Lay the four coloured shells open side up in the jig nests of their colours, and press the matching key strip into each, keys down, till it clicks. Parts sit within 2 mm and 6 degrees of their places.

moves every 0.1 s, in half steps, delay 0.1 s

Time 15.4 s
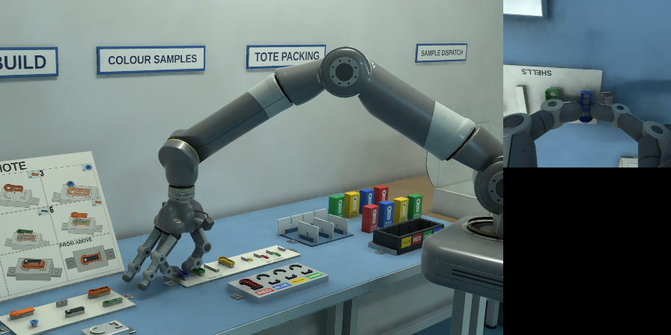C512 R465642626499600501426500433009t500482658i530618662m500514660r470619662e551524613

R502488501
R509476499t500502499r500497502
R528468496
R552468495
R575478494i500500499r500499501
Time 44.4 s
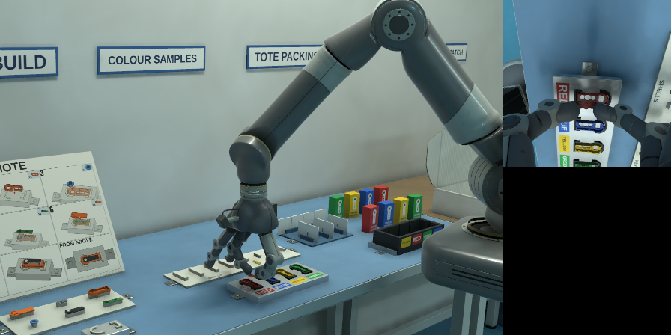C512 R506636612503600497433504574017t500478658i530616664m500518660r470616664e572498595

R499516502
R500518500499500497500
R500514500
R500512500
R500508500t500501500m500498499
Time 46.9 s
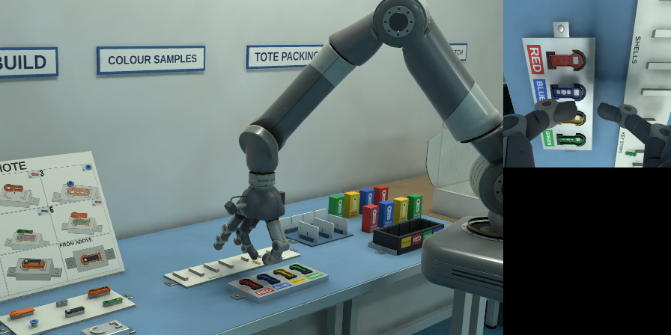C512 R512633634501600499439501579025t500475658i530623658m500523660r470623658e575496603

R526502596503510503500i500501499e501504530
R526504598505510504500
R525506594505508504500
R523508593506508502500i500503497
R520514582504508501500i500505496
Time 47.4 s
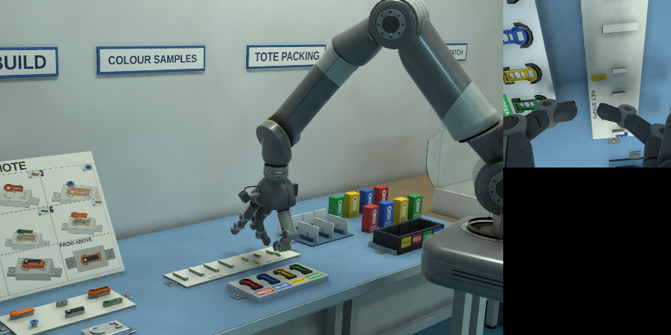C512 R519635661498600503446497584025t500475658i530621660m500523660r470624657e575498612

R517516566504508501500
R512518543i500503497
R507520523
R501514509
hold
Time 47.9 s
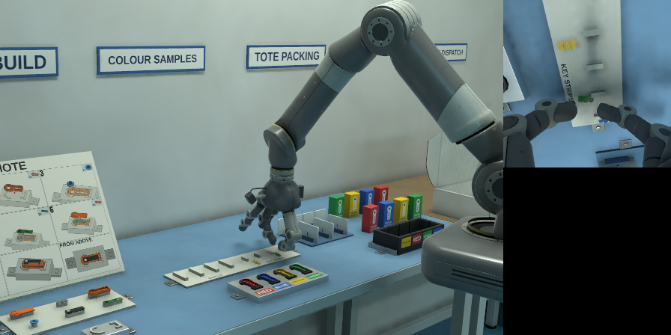C512 R522639671498600504449496586025t500475658i530625657m500523660r470624657e573501618

hold
hold
R502508501501500503500
R502516501
R501518498
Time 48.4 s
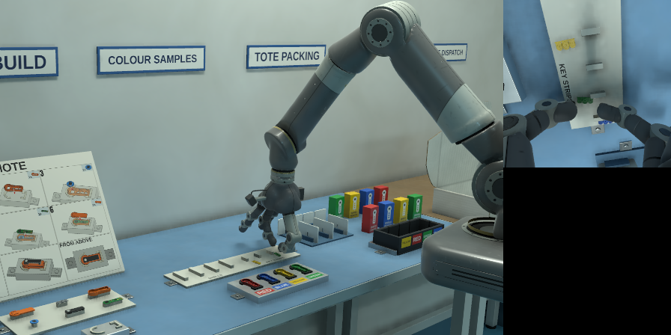C512 R522641672497600505449494586025t500475658i530625656m500523660r470624657e573502619

R500518500
R500512500
R500506500
R500504500
hold
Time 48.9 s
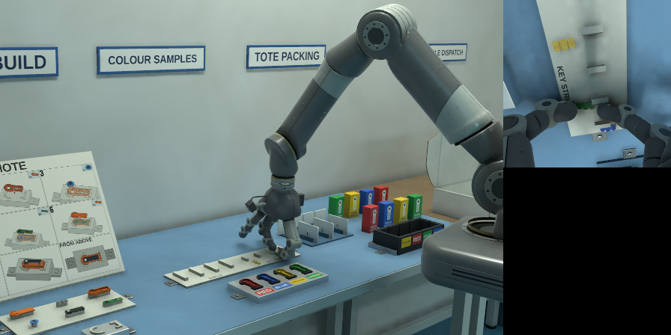C512 R522644671497600505449494586025t500475658i530625656m500523660r470624657e571503620

Rt500504500m500496500
Rm500495500
Rt500504500m500495500
Rt500503500m500495500
Rt500503501m500495500
Rt500499500i500498502m500498499r500499501
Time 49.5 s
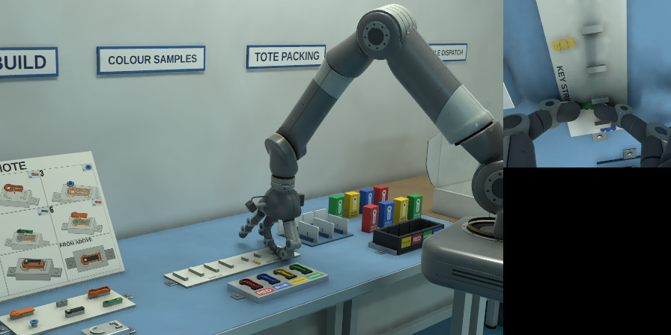C512 R522644672497600505449494586016t500479658i530625656m500518661r470624657e571503620

Ri500495504r500496504
Ri500493506r500494505
Ri500494505
Rt500501500i500496504m500498499r500498502
Ri500497502r500497502
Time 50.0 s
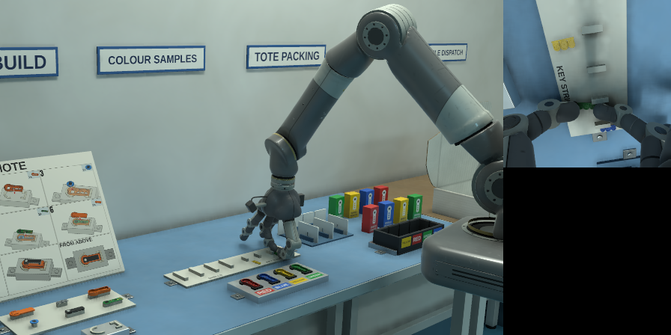C512 R522644672497600505449494586017t500478657i530618662m500518660r470619662e571503620

R501498498
R501488498i500499500r500498501
R501474496i500499500r500499501
R507462483498498499500m500498500
R515458465497494497500
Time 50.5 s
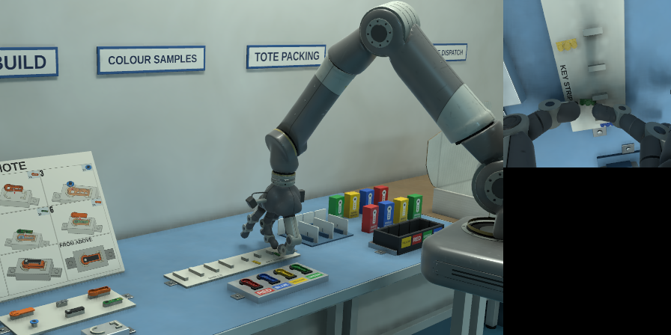C512 R522639670497600504449495586014t500479657i530615664m500516659r470616664e574500618

R517470459497492497500t500505501i500510493m500496501r500508493
R510488474m500496501
Rt500505500m500496500
R499500502498500499500t500505500m500495500
Rt500504500m500495500
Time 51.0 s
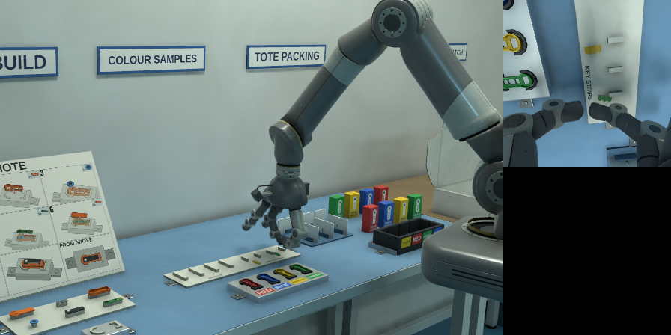C512 R525635664498600503445497584005t500484658i530624658m500512660r470624658e578497614

R500500500t500504500
R500500500t500504500m500497500
R498502506t500505500
R496506513500502500500t500501499i500501499m500497499r500499501
R491512522498504499500t500498499m500500499
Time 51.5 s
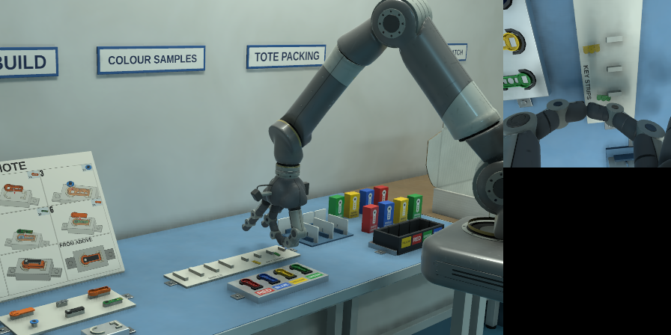C512 R525636665498600502446497584000t500488659i530623658m500508661r470624657e578497615

R489516530498506499500t500492499m500507499r500500501
R489516530498506499500t500488500i500502498m500513499r500501499
R493512523t500489500m500514500
R494506513500502500500
Ri500503497
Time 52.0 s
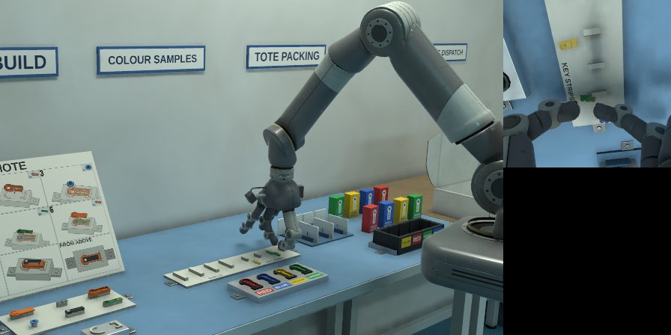C512 R522639672499600501449499586020t500477658i530623659m500520660r470624657e573502620

R499500502
hold
hold
R500506500
R500514500
R500518500
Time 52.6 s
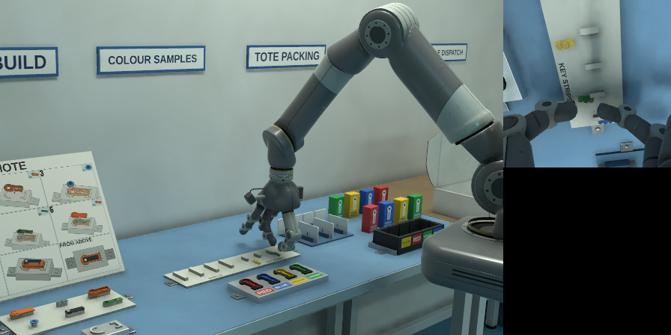C512 R522641672499600501449499586025t500475658i530622659m500523660r470625657e572503620

R500518500
R500514500
R500510500
hold
hold
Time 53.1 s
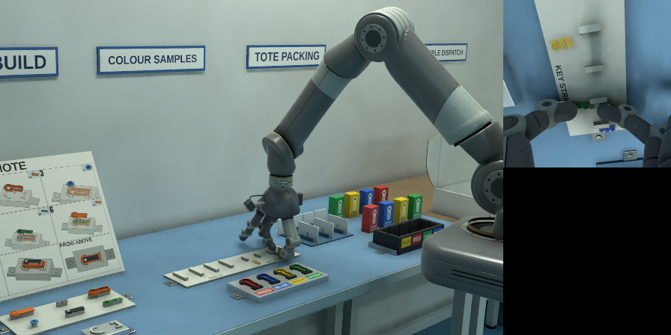C512 R522644672499600501450499586025t500475658i530622659m500523660r470625657e571505622

Rt500507500i500502498m500495500
hold
Rm500495500
Rt500501500m500498500
Rt500499499i500502498m500498499r500498502
Ri500500499r500496504
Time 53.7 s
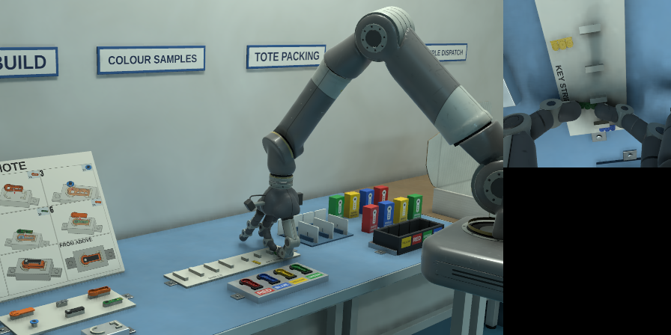C512 R522644672499600501450499586016t500480658i530621660m500519660r470625657e571505622

Ri500499500r500495504
Rt500501499r500494505
Ri500502498r500495504
Rt500501500r500496503
hold
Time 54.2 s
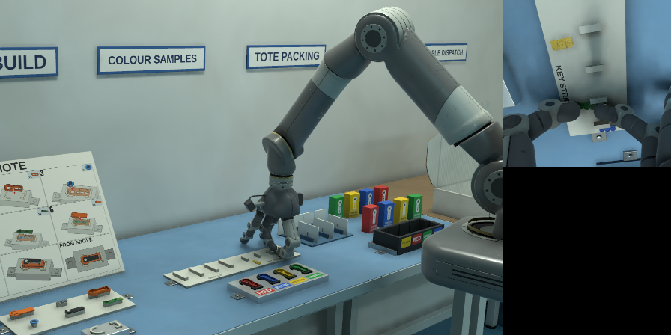C512 R522644672499600501450499586017t500479657i530615665m500519660r470618663e571505622

R500496500
R501484498
R502472492500498500500
R508460480498496499500
R518458462497494497500
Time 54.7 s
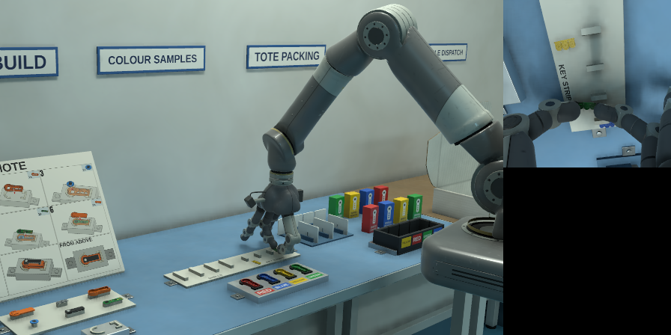C512 R522640671499600501449499586016t500479658i530615665m500519660r470615664e574501619

R529470436497490497500
R533484416495486496500
R536494411495484496500
R535500415495484494500
R532504424495486494500
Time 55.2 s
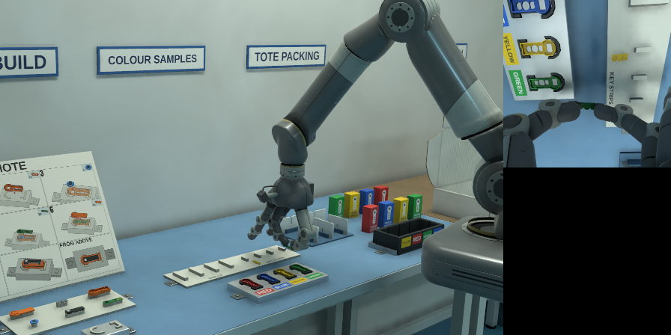C512 R529634653501600497440503580016t500479658i530615665m500519660r470615664e582493612

R525508439495490496500
R518510457495494496500
R510510476497496497500
R504506489
hold
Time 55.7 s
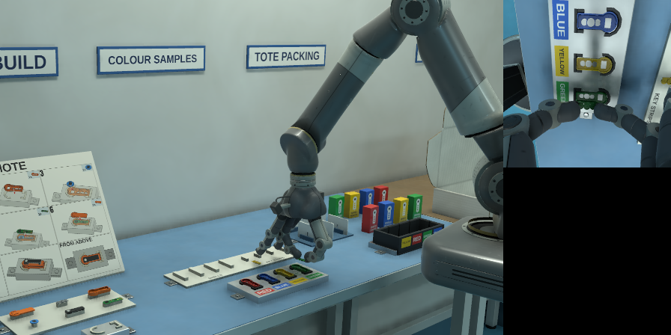C512 R535636638505600495433507574016t500479658i530615665m500519660r470615664e585491607

hold
hold
R497508501
R497516501
R497518501
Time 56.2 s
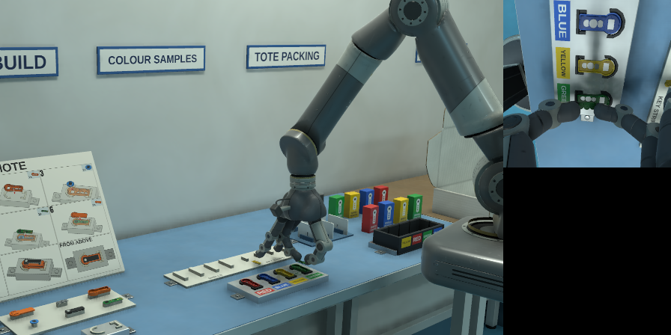C512 R535638638505600494433508574016t500479658i530615665m500519660r470615664e583492608

R499516502
R500512500
R500508500i500504497m500499500
Ri500501499
Rt500499500i500499500m500501500
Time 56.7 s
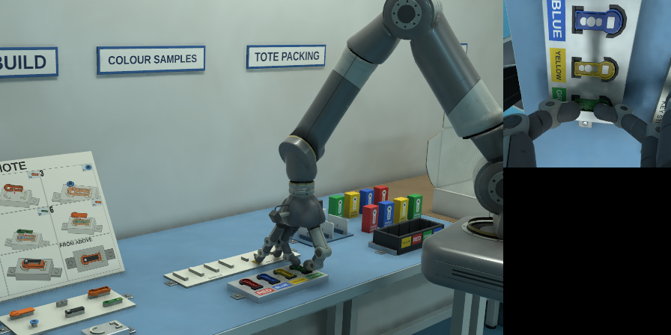C512 R535641638504600495433507574016t500479658i530617664m500519660r470615664e582493609

Rt500498500m500502500
Ri500498501
Ri500500501
Rm500502501
Rt500498500i500499501m500503501
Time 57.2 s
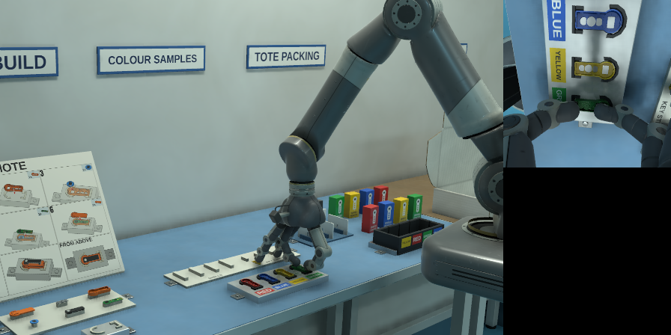C512 R535641638504600495433507574018t500478657i530616664m500519659r470615664e582493609

Ri500498502
hold
Ri500495504
Rt500500501i500497502m500503502
Rt500501500i500497502
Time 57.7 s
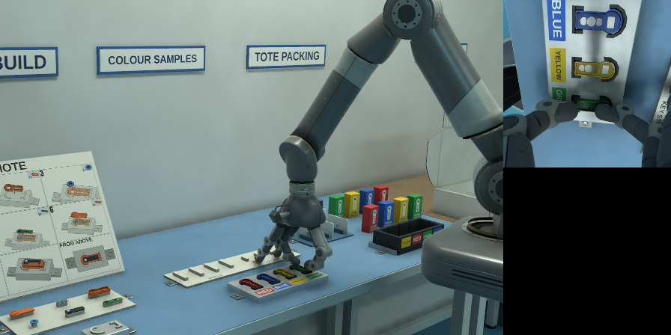C512 R535641638504600495433507574021t500476658i530614666m500520659r470615664e582493608

Ri500499500
hold
Ri500503497
hold
hold
R500490500i500505496
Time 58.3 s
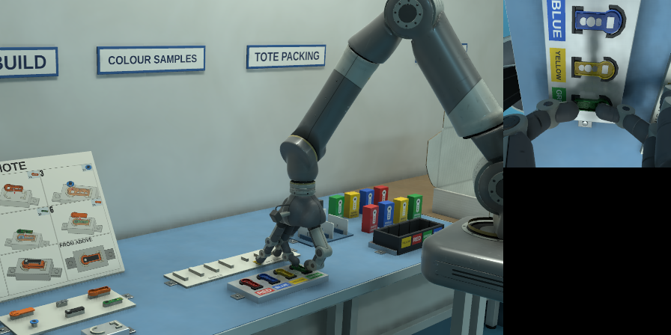C512 R535640638504600495433506574021t500477658i530611668m500521660r470615664e582493608

R497478503499500497500t500498500m500504501
R479470514504498501500i500507494m500501500r500502499
R459468529506498506500i500510492r500505496
R441478540510498509500m500499499r500507495
R428492551515496513500i500507494r500506495
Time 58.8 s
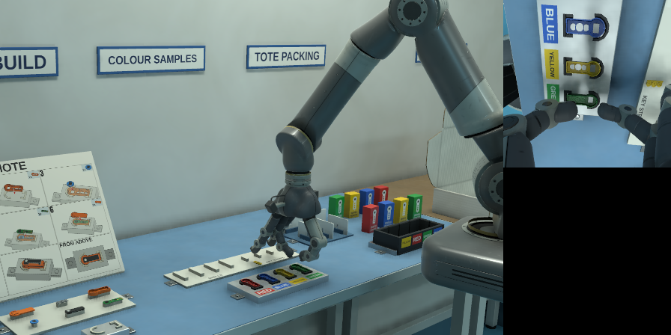C512 R529634643501600498432502574025t500475658i530614666m500524661r470618662e583492608

R421500553516494516500i500505496r500504496
R423506551514494515500i500505496r500502498
R433510548513496512500
R444514539511498512500i500505496
R461518523510498509500i500505496
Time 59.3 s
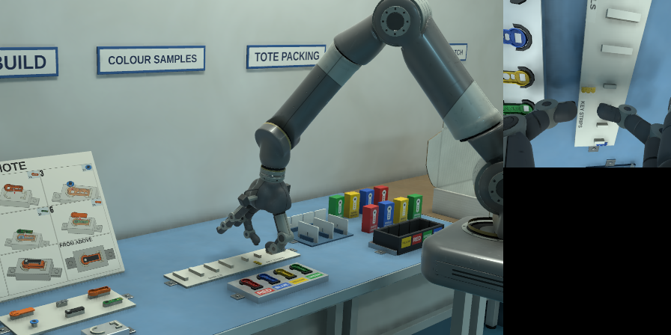C512 R510635656490599510430486570025t500475657i530619662m500523660r470624657e576497610

R481518513i500505496
R492512506
R499504502501500503500
hold
hold
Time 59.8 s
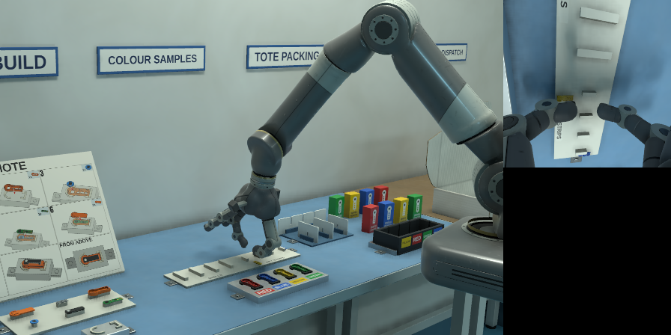C512 R504638660486598514430480569025t500475657i530624657m500523660r470624657e572500611

R509504492493502496500
R517506485488504490500
R521506481487504488500
R518506483487504488500
R511504491492502491500
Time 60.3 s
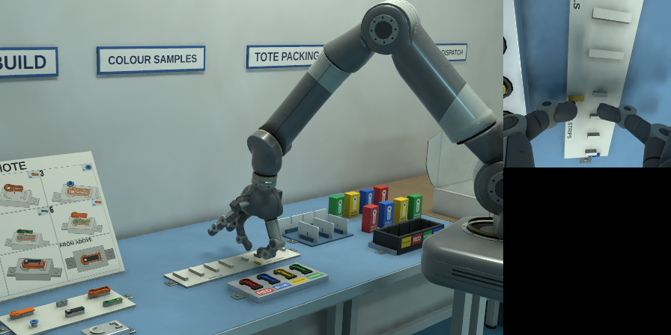C512 R508639656493600507431490572025t500475657i530625657m500523660r470624657e571501613

hold
R501500498498500499500
hold
hold
R502508501
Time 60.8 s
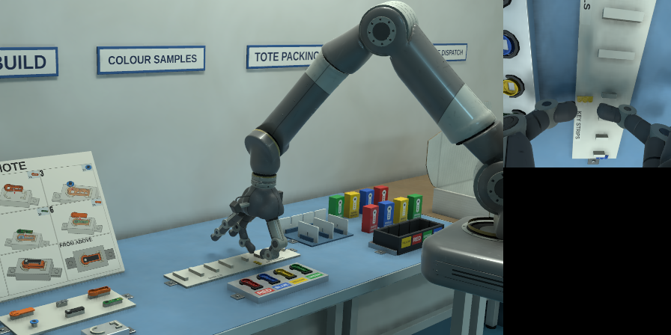C512 R509640655496600504431494572025t500475657i530625657m500523660r470624657e571501613

R502518501
R502520501501502498500
R500516500
R500512500500500500500
R500508500
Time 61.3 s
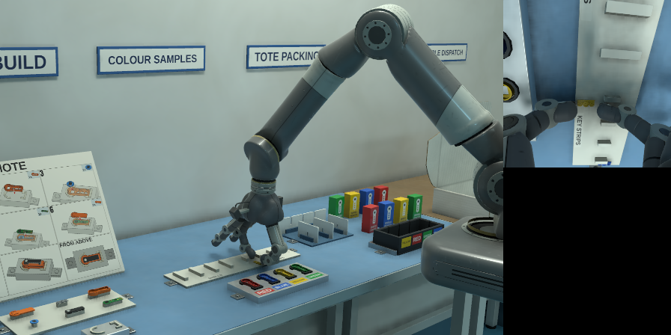C512 R509644655497600504432495573025t500475657i530625657m500523660r470624657e569504614

R500504500
hold
Rt500504500m500497501
Rm500496501
Rt500504501m500496501
Rt500504500m500495500
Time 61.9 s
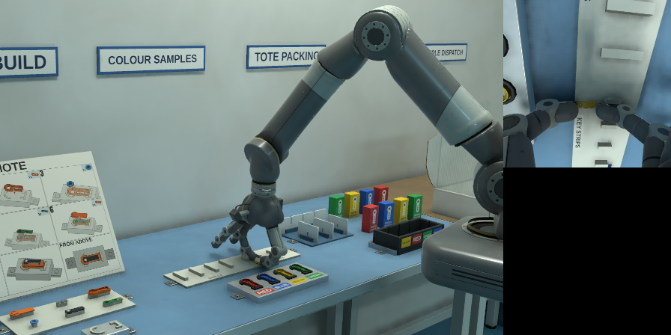C512 R509644655496600504432495573020t500477658i530625657m500521660r470624657e569504614

Rm500495500
Rt500499499i500498502m500498499r500498502
Ri500496504r500495504
Rr500494505
Rr500494505
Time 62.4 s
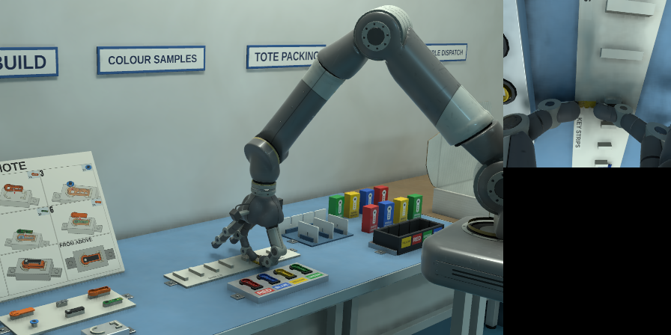C512 R509644655496600504432495573016t500479657i530623658m500518660r470623659e569504614

hold
Ri500499501r500497502
hold
R500498500i500499501r500499501
R500496500
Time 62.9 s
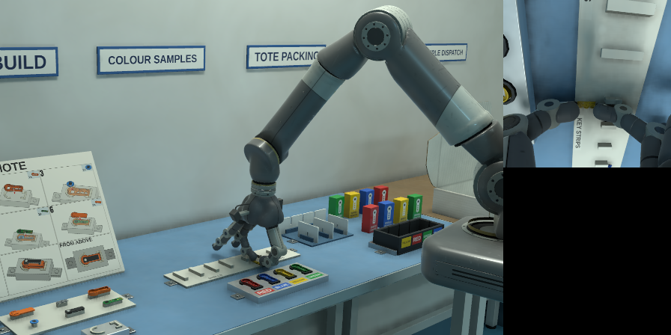C512 R509644655496600504432495573017t500478657i530620661m500518659r470616664e569504614

R500484500t500501500m500499500
R503472497
R515460479498500499500
R528454458497500497500m500498499
R541466435497502497500
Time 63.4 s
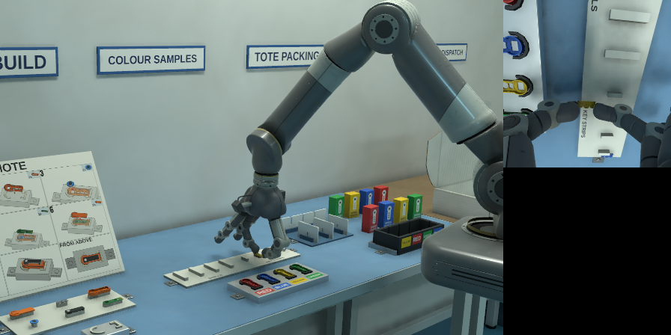C512 R512636650497600503432496573016t500478657i530620661m500518660r470616664e575498610

R552484420495502494500
R552498420495502494500
R546504433495502494500
R532510451
R520512471497500497500
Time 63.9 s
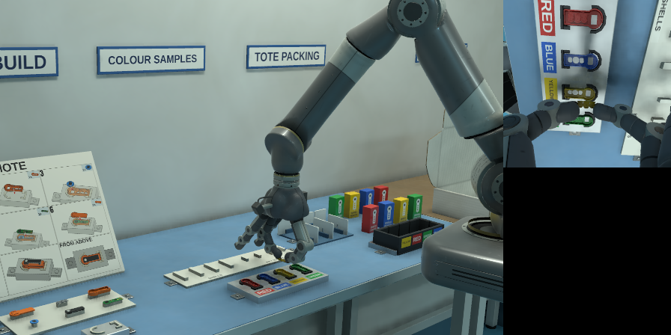C512 R525635631500600500433500574016t500478657i530620661m500518660r470616664e583491603

R509508486
hold
hold
hold
R499508502
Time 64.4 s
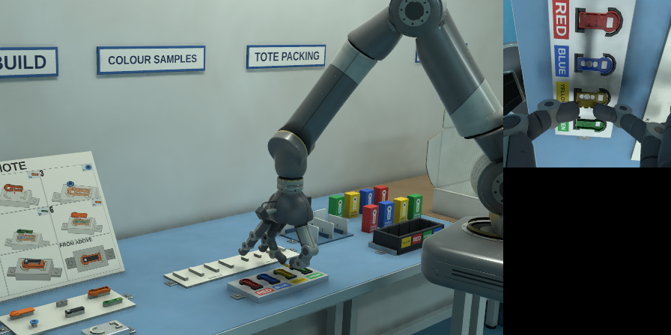C512 R526636629501600499433502574016t500478657i530620661m500518660r470616664e583491603

R499516502499500497500
R498516499e482510497
R500514500
R500512500
R501508503m500499500
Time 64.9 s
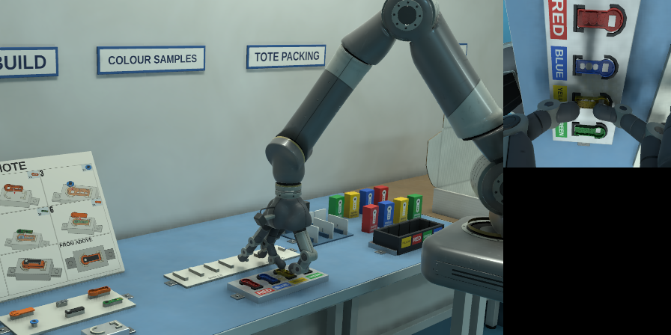C512 R526640629503600498433503574016t500478657i530620661m500518660r470616664e579493602

hold
Rt500499500m500501500
Rt500498500m500502500
R500500500
hold
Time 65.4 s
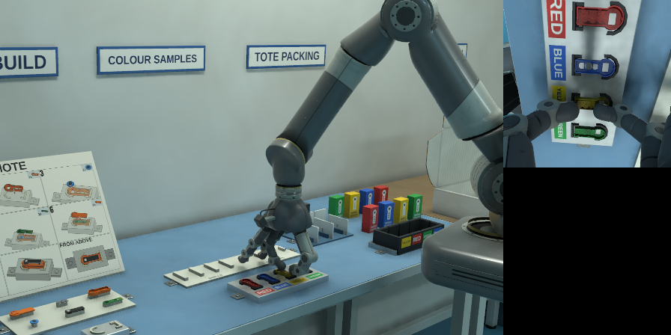C512 R526640630502600498433503574019t500477658i530620661m500519659r470616664e579494603

hold
Rm500501500
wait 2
R499488502
R500474506500496500500t500498500m500502500
R499470516501484503500i500502498m500503500r500504497
R496474532501472503500i500503497r500506495
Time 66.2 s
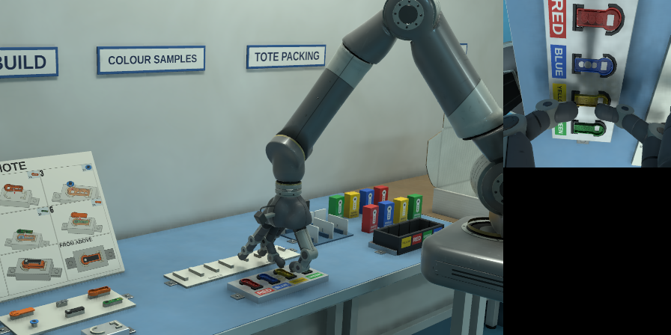C512 R526637631502600498431503572022t500476657i530620661m500521659r470616664e582492603

R495482551501458503500i500504496r500507494
R493488563503446505500
R496494568503440505500
R495498570503438505500t500500501i500503497r500502498
R492500571500440506500m500500501
